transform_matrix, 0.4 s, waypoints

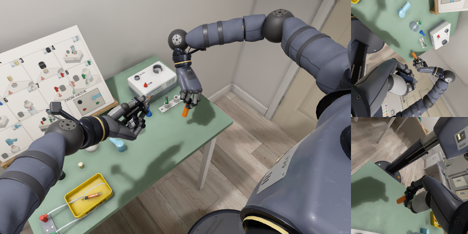R 485 -169 124, 1 24 -97, -97 24 6, 11, tips 15 33 124, 24 60 126, 6 58 125, -10 41 57, -21 40 52. L 480 40 304, -2 -99 12, 3 12 99, 12, tips 15 -32 125, 23 -60 125, 6 -58 125, -10 -43 56, -22 -42 51. Base. Camera 139 287 786, 40 -45 -80, -74 -67 1
right matrix: -0.249 -0.968 0.006 0.485 -0.939 0.243 0.244 -0.169 -0.237 0.055 -0.970 0.124; gripper: 0.011; thumb: 0.015 0.033 0.124; index: 0.024 0.060 0.126; middle: 0.006 0.058 0.125; ring: -0.010 0.041 0.057; little: -0.021 0.040 0.052
left matrix: 1.000 0.026 -0.018 0.480 -0.021 0.122 -0.992 0.040 -0.023 0.992 0.123 0.304; gripper: 0.012; thumb: 0.015 -0.032 0.125; index: 0.023 -0.060 0.125; middle: 0.006 -0.058 0.125; ring: -0.010 -0.043 0.056; little: -0.022 -0.042 0.051
base: 0.000 0.000 0.000

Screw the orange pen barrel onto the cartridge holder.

right matrix: 0.395 -0.919 -0.008 0.484 -0.795 -0.346 0.497 -0.157 -0.460 -0.190 -0.867 0.171; gripper: 0.000; thumb: 0.018 0.053 0.117; index: 0.022 0.048 0.121; middle: 0.005 0.050 0.121; ring: -0.010 0.042 0.056; little: -0.021 0.042 0.051
left matrix: 1.000 0.026 -0.018 0.479 -0.021 0.122 -0.992 0.040 -0.023 0.992 0.123 0.304; gripper: 0.000; thumb: 0.016 -0.047 0.120; index: 0.022 -0.052 0.122; middle: 0.006 -0.050 0.121; ring: -0.011 -0.044 0.055
